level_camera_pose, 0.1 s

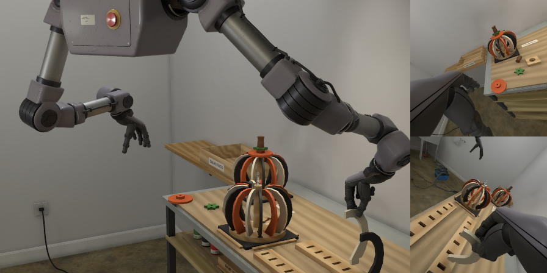R 409 499 1316, -1 100 1, -46 -2 89, 2, tips 14 39 124, 21 55 126, 5 55 125, -11 40 63, -27 38 57. L -255 438 1829, 0 100 0, -58 0 -82, 96, tips 15 12 123, 26 -105 124, 5 -106 125, -16 -106 122, -40 -102 103. Base. Camera 697, 0 21 98, 100 0 0
R602625579499600501454498589002t500500500i500500500m500500500r500500500l500500500 L436610707500600500442500418096t500500500i500500500m500500500r500500500l500500500 B500500500

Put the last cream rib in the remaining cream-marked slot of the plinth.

R600621591499600502453498588000t505534481i498480491m500485491r500500498l500500498
